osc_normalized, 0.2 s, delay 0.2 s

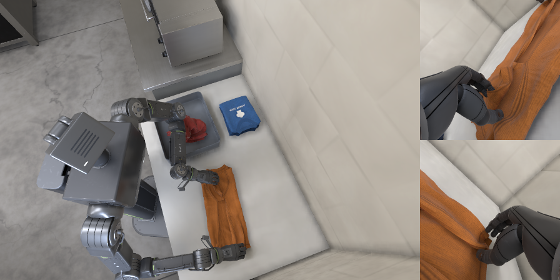R 516 -246 30, 38 7 -92, 90 23 38, 33, tips 13 17 104, 18 62 105, 3 62 105, -10 62 102, -23 64 92. L 385 50 33, 37 7 -93, -92 16 -36, 32, tips 13 -17 104, 18 -61 105, 4 -62 105, -11 -62 102, -23 -64 92. Base. Camera 448 -218 1208, -7 39 -92, 100 5 -5

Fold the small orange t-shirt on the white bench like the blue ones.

[-0.016, -0.006, 0.073, -0.029, 0.028, 0.049, 0.03, 0.003, -0.022, -0.001, -0.001, 0.014, 0.002, -0.002, 0.017, 0.002, -0.003, 0.027, 0.001, -0.001, 0.025, 0.000, -0.003, -0.004, 0.074, -0.004, 0.042, -0.006, 0.05, 0.000, 0.017, 0.002, -0.001, -0.021, 0.003, 0.003, -0.017, 0.000, 0.000, -0.022, 0.000, 0.000, -0.025, 0.000, 0.000, 0.000, 0.000]
